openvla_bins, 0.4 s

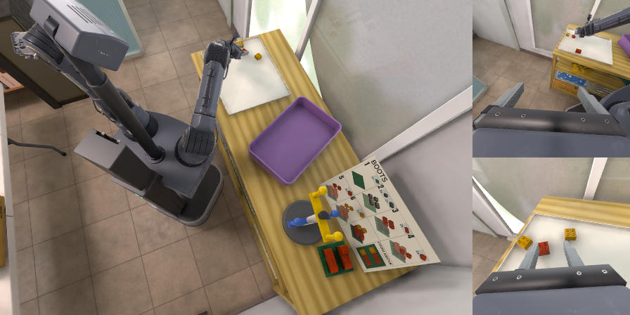R 41 -620 1395, 60 -32 73, 67 70 -25, 50. L -643 -469 1059, 60 -24 77, 63 73 -26, 110. Base. Camera 1156, 2 -35 -94

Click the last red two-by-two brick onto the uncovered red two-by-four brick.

120 118 142 129 125 118 115 128 128 128 128 128 128 255 128 128 128
